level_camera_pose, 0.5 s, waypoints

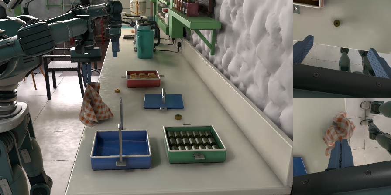R -225 350 1174, 0 100 -1, -99 0 -17, 1. L -149 320 1539, 0 100 1, -2 1 -100, 110. Base. Camera 534, 0 34 94, 100 0 0
R444588543500600499401500483001 L463580635500600501498501400110 B500500500

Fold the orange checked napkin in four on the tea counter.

R435587535500600499401500512000
